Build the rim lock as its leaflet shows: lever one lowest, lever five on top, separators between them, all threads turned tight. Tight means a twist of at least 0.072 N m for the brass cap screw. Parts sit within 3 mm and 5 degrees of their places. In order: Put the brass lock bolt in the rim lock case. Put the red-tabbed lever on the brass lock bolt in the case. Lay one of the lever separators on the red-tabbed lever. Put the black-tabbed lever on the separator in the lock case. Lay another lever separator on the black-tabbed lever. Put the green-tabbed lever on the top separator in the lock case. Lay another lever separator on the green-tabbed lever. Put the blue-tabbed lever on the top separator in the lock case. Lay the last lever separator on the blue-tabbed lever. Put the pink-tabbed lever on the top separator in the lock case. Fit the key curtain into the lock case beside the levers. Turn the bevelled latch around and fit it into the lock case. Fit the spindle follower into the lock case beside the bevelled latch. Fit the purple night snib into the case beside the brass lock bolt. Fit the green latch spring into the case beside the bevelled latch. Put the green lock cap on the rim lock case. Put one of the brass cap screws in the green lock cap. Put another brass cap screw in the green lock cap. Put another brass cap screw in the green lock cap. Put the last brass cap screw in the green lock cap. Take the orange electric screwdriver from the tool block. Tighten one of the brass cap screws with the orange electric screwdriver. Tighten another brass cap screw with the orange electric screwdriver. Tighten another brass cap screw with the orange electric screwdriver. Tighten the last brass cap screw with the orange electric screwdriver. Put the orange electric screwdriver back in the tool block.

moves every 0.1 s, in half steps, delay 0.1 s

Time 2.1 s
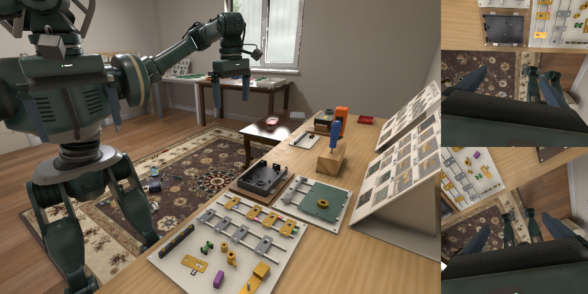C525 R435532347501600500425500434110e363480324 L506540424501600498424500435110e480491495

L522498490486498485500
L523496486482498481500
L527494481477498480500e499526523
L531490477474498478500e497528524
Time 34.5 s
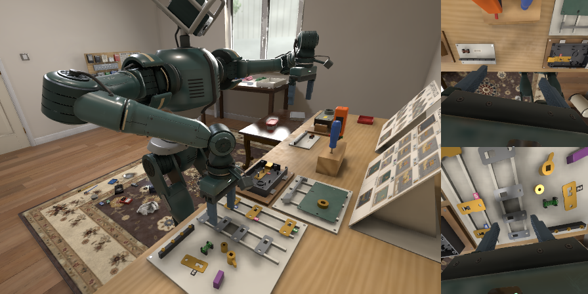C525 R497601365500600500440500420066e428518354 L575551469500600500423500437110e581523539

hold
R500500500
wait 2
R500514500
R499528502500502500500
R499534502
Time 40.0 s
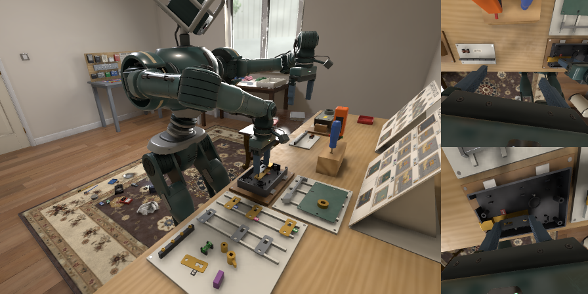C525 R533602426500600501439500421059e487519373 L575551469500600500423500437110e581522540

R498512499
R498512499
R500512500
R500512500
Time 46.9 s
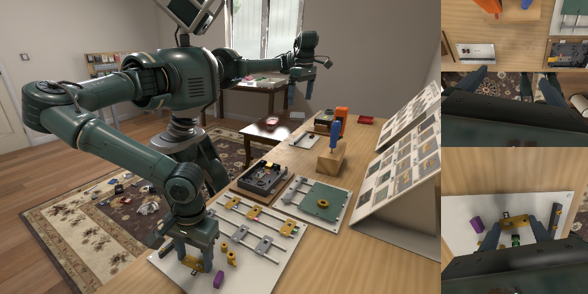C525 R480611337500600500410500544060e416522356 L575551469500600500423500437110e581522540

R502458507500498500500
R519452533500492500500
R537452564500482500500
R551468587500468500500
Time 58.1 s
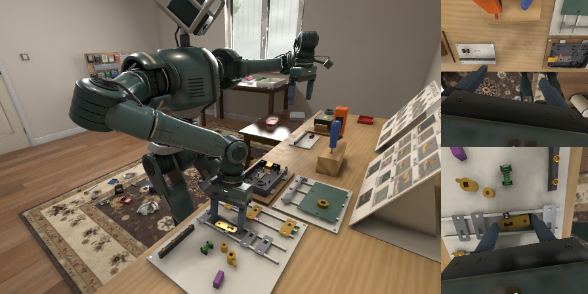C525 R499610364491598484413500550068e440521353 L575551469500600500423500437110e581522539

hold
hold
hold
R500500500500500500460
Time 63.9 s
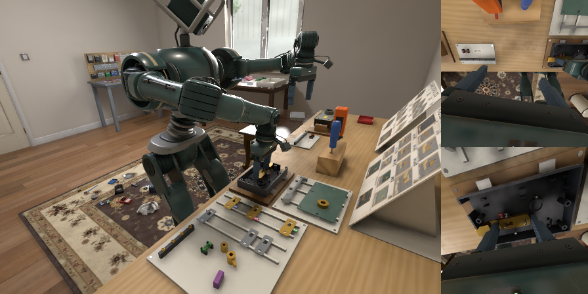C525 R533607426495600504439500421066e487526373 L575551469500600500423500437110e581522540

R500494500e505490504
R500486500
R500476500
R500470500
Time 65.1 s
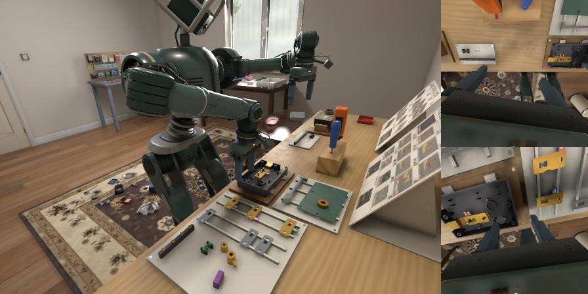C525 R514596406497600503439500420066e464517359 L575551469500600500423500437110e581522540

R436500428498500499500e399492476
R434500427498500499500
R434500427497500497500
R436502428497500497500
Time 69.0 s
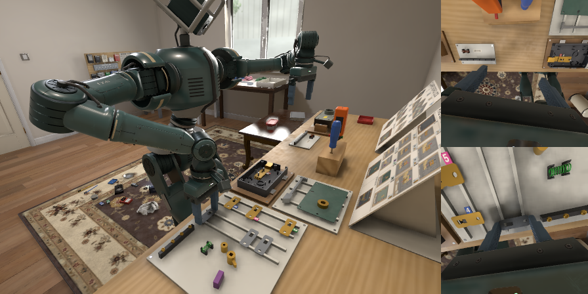C525 R486609374500600500440500420059e420522355 L575551469500600500423500437110e581522540

R505470504
R521460524
R543456548
R558470564
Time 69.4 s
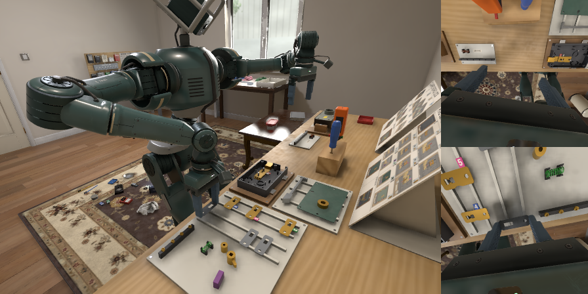C525 R487602376500600500439500420059e420520355 L575551469500600500423500437110e581522540

R564488569e602488496
R564498572e605492501
R566500573e603496507
R566500573e603500516
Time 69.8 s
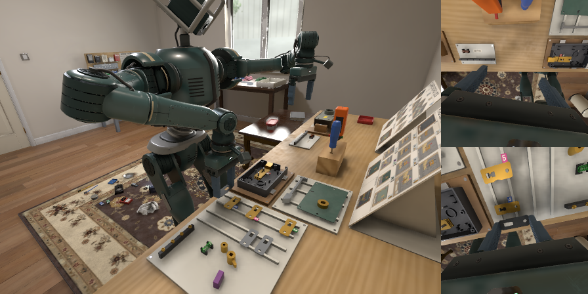C525 R500598390500600499440499420059e440517354 L575551469500600500423500437110e581522540

R566500573e602500523
R566500571e598500530
R564500572
R566500573
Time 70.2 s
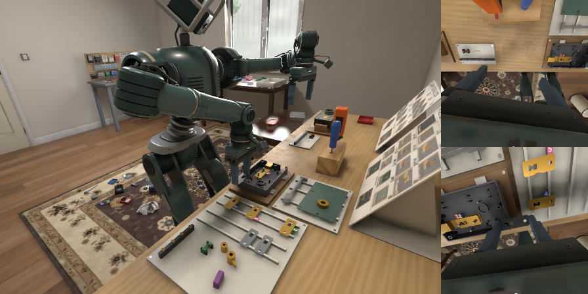C525 R514598405500600500439500420059e462517358 L575551469500600500423500437110e581521540

R566500571
R557506563
R546512551
R532514536
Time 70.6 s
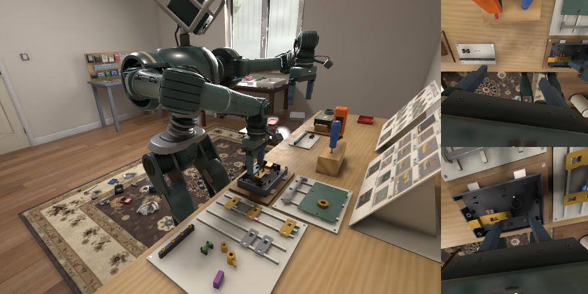C525 R528599420500600500440500420059e480519367 L575551469500600500423500437110e581522540

R520512523
R512506511
R506504505
hold
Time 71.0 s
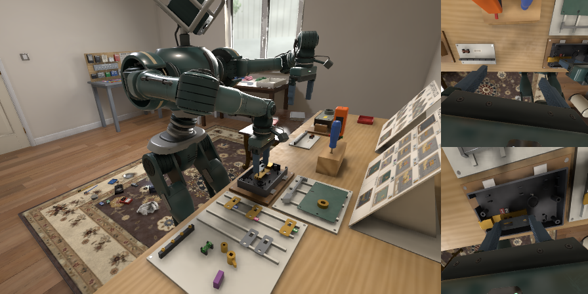C525 R533601426500600500439500420059e486521372 L575551469500600500423500437110e581522540

hold
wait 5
R500502500502500501500
R500506500
R500508500
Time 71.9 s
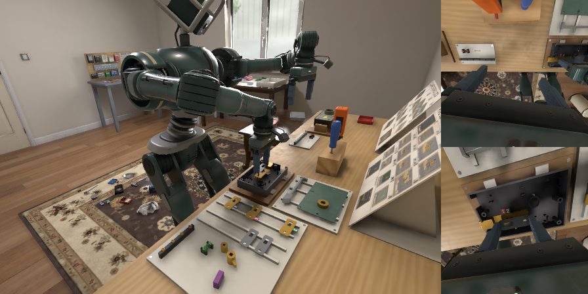C525 R533601426500600500440500420059e486522372 L575551469500600500423500437110e581522540

R500510500
R500510500
R500510500
R500510500
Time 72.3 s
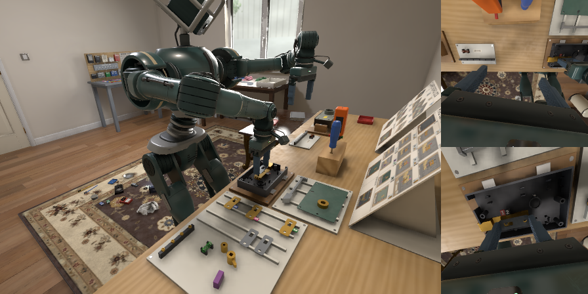C525 R533603426500600501440500420059e486523372 L575551469500600500423500437110e581522540

R499510502
R499510502
R500510500
R500508500
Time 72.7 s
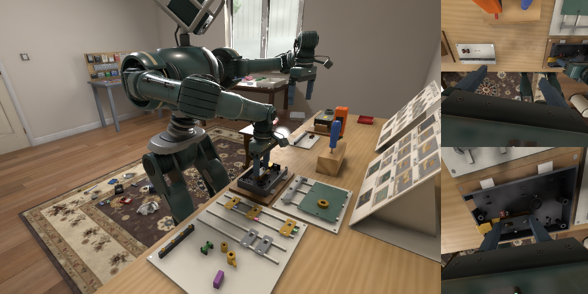C525 R533605426500600501440500420059e486524373 L575551469500600500423500437110e581522540

R500504500
hold
hold
R500500500500500500510
R500500500500500500506
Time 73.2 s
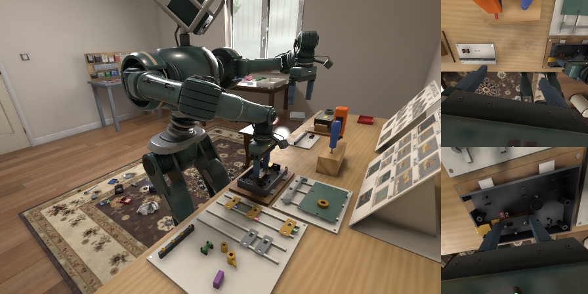C525 R533606426500600501440500420059e486525373 L575551469500600500423500437110e581522540

hold
hold
R500496500
R500486500
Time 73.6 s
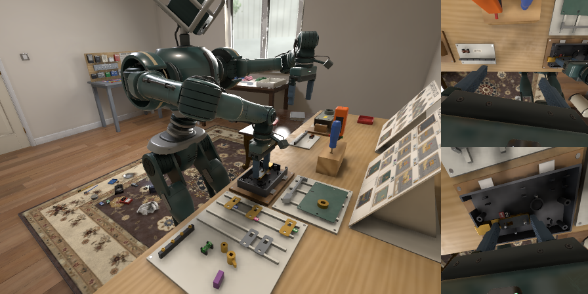C525 R533606426500600501440500420065e486525373 L575551469500600500423500437110e581522540

R500478500
R500472500
R503468479
R507462440
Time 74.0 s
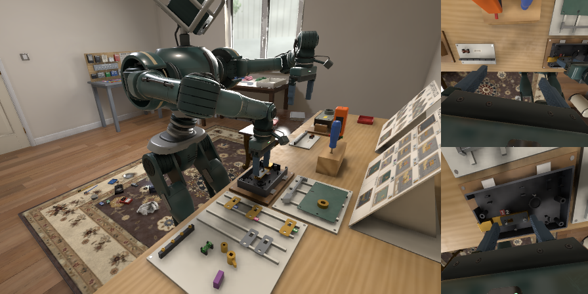C525 R533602426500600501440500420065e486523372 L575551469500600500423500437110e581522540

R511468409
R510484397e452482466
R511496393500498500504e454492471 Le500504497
R512500391
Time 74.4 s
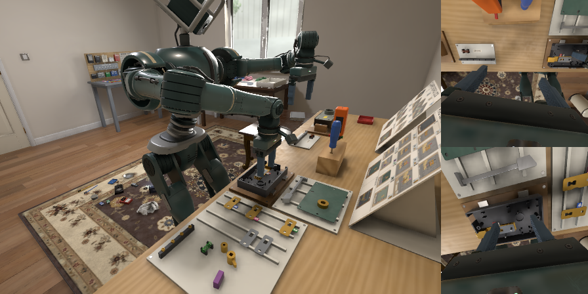C525 R535596410500600501440501420065e478519366 L575551469500600500423500437110e581521540

R512502391
R514498393
R511500393
R513502394
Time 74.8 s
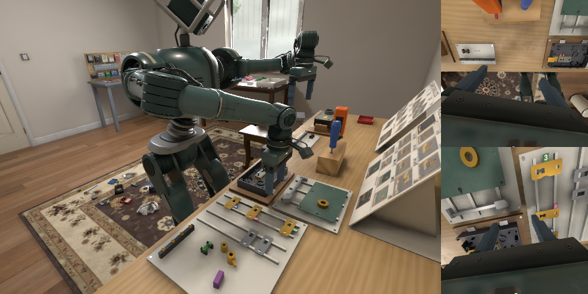C525 R537596387500600501440501420069e470520361 L575551469500600500423500437110e581522540

R510508403
R509516423
R506520444
R505520464
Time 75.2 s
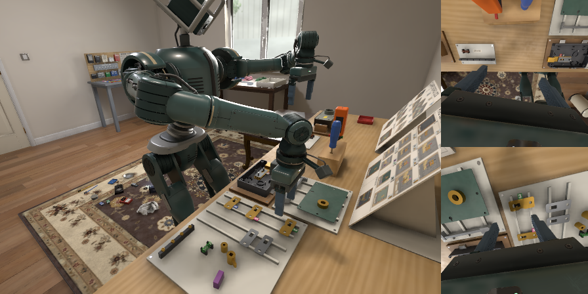C525 R539598367499600501440500420069e467522360 L575551469500600500423500437110e581522540

R503516479498500499500
R501510490
R501504496
hold
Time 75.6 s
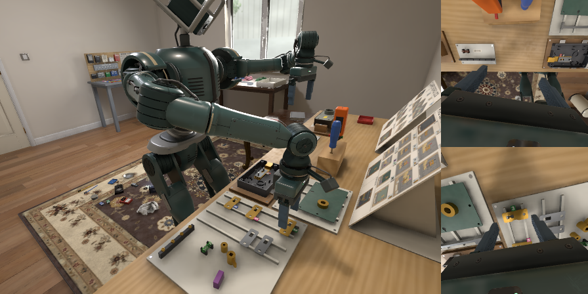C525 R540601361500600500440500420069e468524360 L575551469500600500423500437110e581522540

hold
hold
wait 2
R500514500
R498528499500502500500
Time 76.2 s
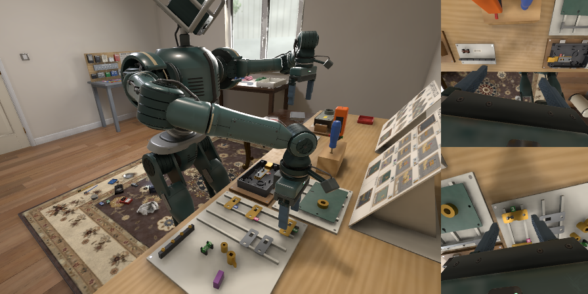C525 R540602361500600500440500420069e468524360 L575551469500600500423500437110e581522540

R498536499
R498530499
R500520500
R500510500
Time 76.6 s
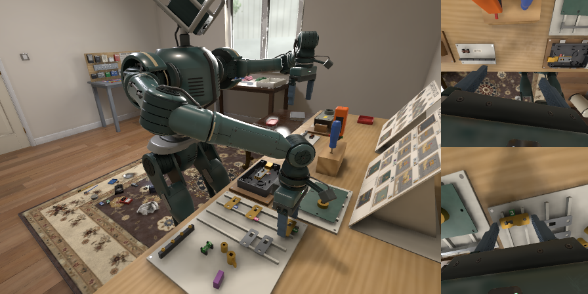C525 R539608361500600500440500420069e469528361 L575551469500600500423500437110e581522540

R500504500
hold
R500500500500500500460
R500500500500500500460
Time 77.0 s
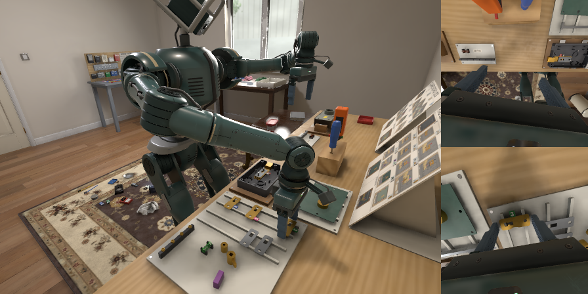C525 R540609361500600500440500420069e469528361 L575551469500600500423500437110e581522540

R500500500500500500460
R500500500500500500460
R500500500500500500490
R500500500500500500490
R500500500500500500490
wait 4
R500492500
R500482500
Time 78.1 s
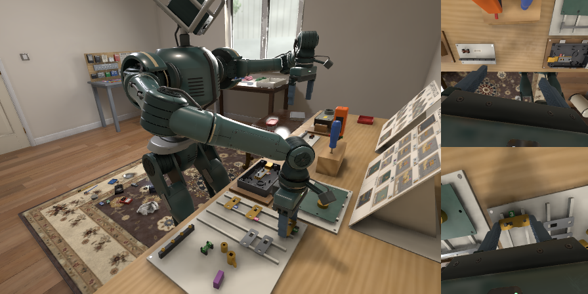C525 R540609361500600500440500420060e469528361 L575551469500600500423500437110e581522540

R500474500
R500468506
R495460536e495470496
R491456572e494464498
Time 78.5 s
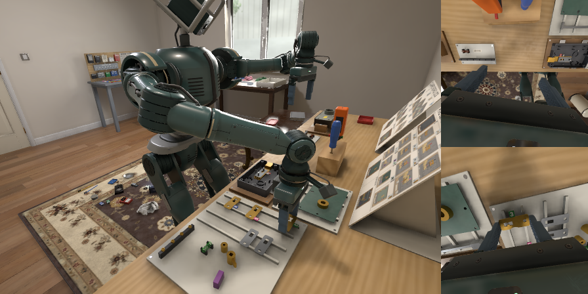C525 R540604361500600500440500420060e468526361 L575551469500600500423500437110e581522540

R488470596e502470501
R489490604e513488506
R489500607e521496510
R488500609e528498514
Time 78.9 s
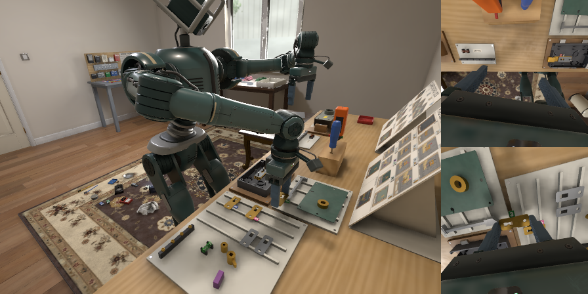C525 R538598379500600500440500420060e468520361 L575551469500600500423500437110e581522540

R488500609e532494518
R488500609
R487500606
R489500604
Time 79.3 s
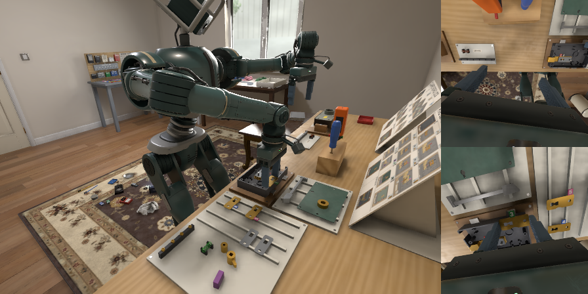C525 R535598402500600500440500420060e475519364 L575552469500600500423500437110e581522540

R491506590
R494512571
R495514549
R496512531
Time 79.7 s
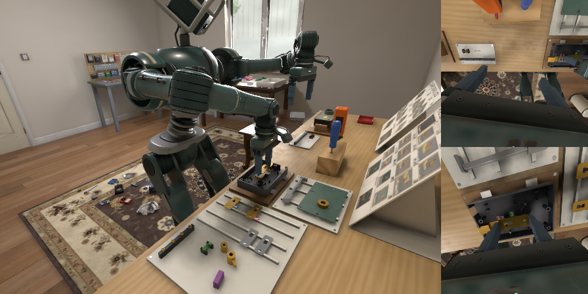C525 R533599421500600500440500420060e483520370 L575551469500600500423500437110e581522540

R497508516
R499504507
R500502503
hold
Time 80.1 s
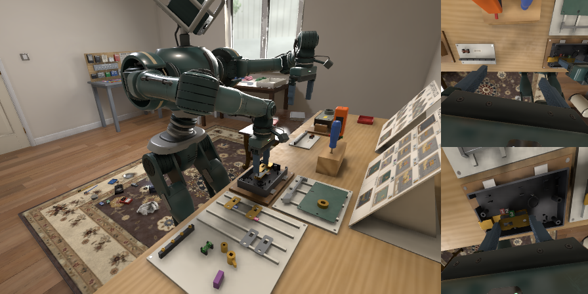C525 R533601426500600501440501420060e486521372 L575551469500600500423500437110e581522540

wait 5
R500502500
R500506500
R500510500
R500512500
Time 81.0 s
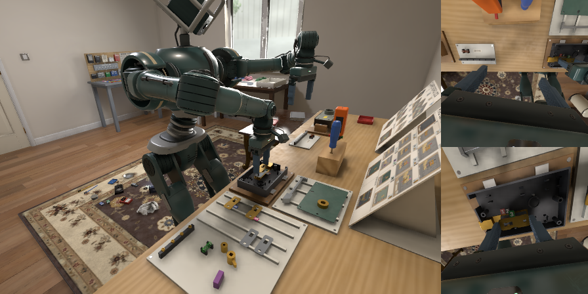C525 R533602426500600501440501420060e486522372 L575551469500600500423500437110e581522540

R500512500
R500512500
R500512500
R500510500
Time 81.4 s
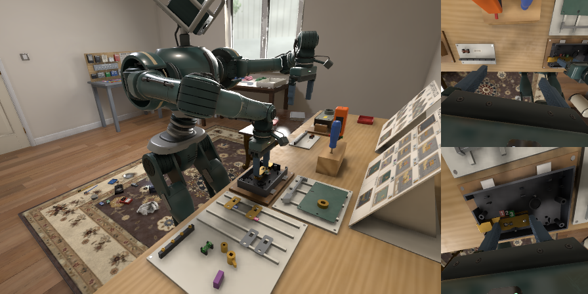C525 R533604426500600501440501420060e486523372 L575551469500600500423500437110e581522540

R500508500
hold
hold
hold
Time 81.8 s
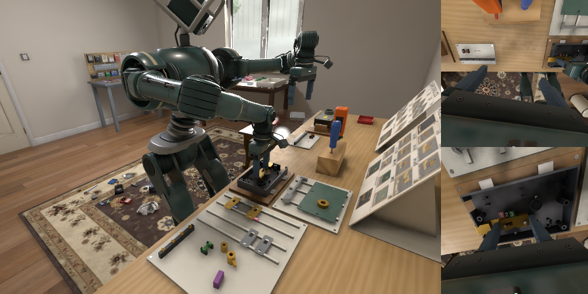C525 R533606426500600501440501420060e486524373 L575551469500600500423500437110e581522540

R499500502500500500510
R500500500500500500506
R500500500
hold
R500496500
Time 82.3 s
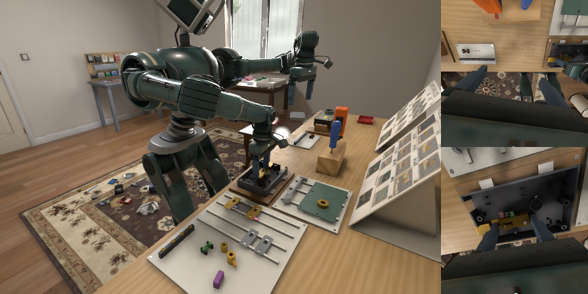C525 R533606426500600501440501420066e486524373 L575551469500600500423500437110e581522540

R500488500
R500478500
R500474500
R494468479
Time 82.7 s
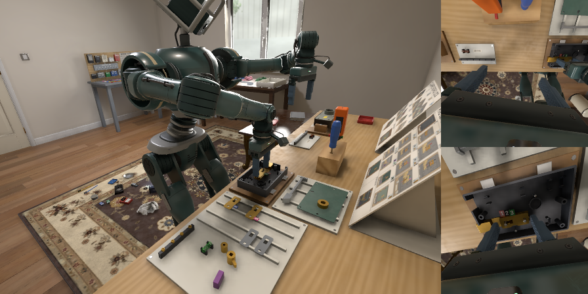C525 R533604426500600501440501420066e486523372 L575551469500600500423500437110e581522540

R485464444
R477470414
R473484400
R473496397500500503503e425488458
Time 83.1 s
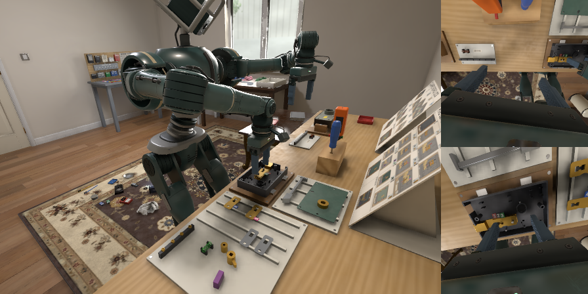C525 R530597416501600501440501420066e478519366 L575551469500600500423500437110e581522540

R474500395e431492466
R473500397e428494469
R473500397
R473502397
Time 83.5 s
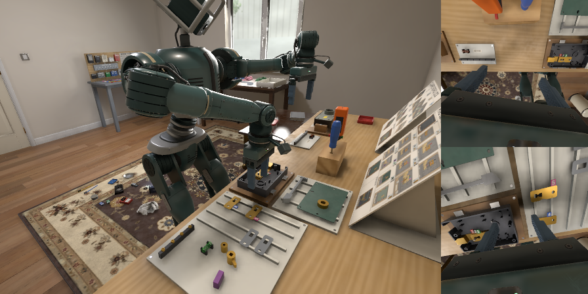C525 R524596394500600501440500420069e462517358 L575551469500600500423500437110e581522539

R474500395
R473500397498500499500
R475502398
R477506408
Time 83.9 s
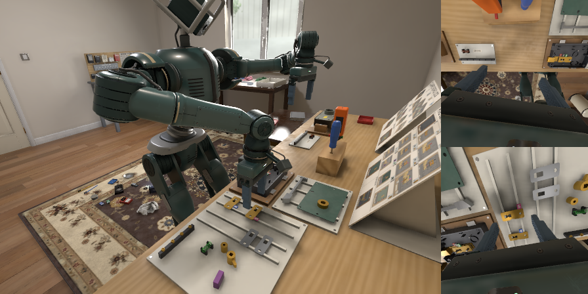C525 R518596372500600500440500420069e449518355 L575551469500600500423500437110e581523539

R481516425e474504496
R486522446
R491522465
R494516479
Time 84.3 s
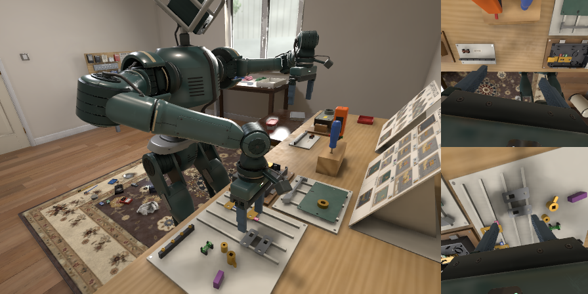C525 R514599356500600500440500420069e443520354 L575551469500600500423500437110e581522540

R499506489
hold
R500502500
hold
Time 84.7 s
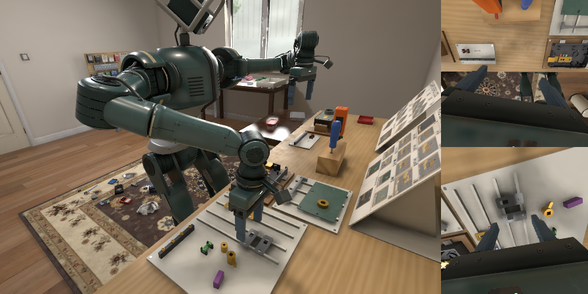C525 R513601353500600500440500420069e443521354 L575551469500600500423500437110e581522540

hold
hold
hold
R499514502
R499528502
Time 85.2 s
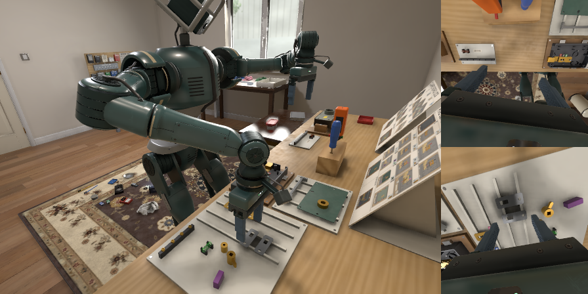C525 R513602353500600500440500420069e443521354 L575551469500600500423500437110e581522540

R499534502
R500530500
R498522499
R500512500
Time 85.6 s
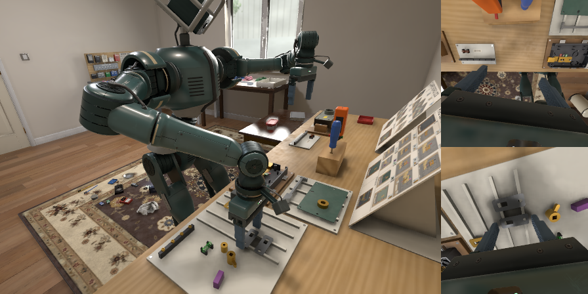C525 R513608353500600500440500420069e444524354 L575551469500600500423500437110e581522540

hold
hold
R500500500500500500460
R500500500500500500460
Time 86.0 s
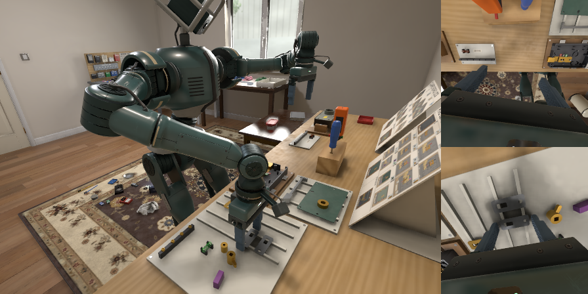C525 R513609353500600500440500420069e444524354 L575551469500600500423500437110e581522540

R500500500500500500460
R500500500500500500460
R500500500500500500490
R500500500500500500490
R500500500500500500490
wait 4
R500492500
R500482500
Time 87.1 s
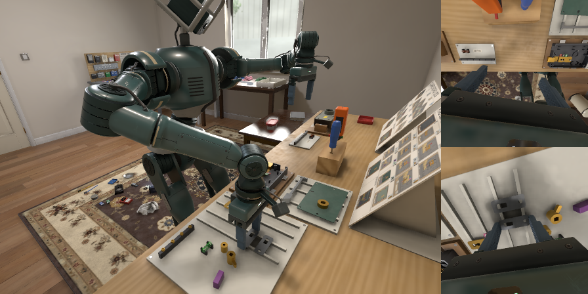C525 R513609353500600500440500420059e444524354 L575551469500600500423500437110e581522540

R500474500
R500468506
R509460535
R520456568e519476503
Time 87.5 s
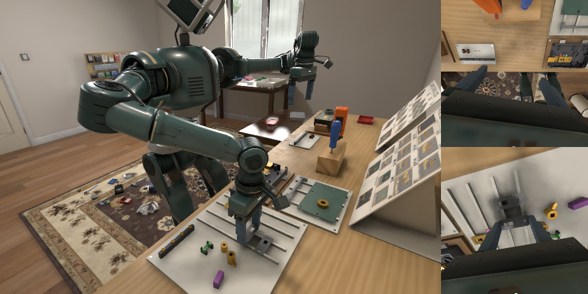C525 R513604353500600500440500420059e443522354 L575551469500600500423500437110e581522540

R525470590e530478505
R525488599502500501500
R525498602
R527500603
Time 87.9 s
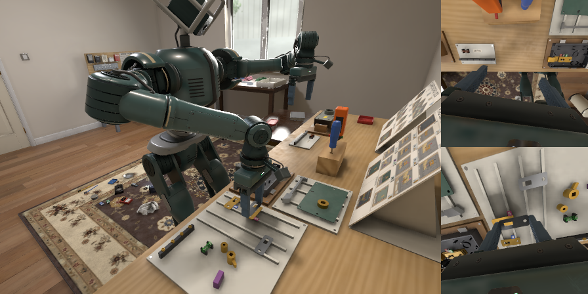C525 R518598370500600500440500420059e449519355 L575551469500600500423500437110e581523539

R527502603
R530500603
R528500602e570496526
R527500603
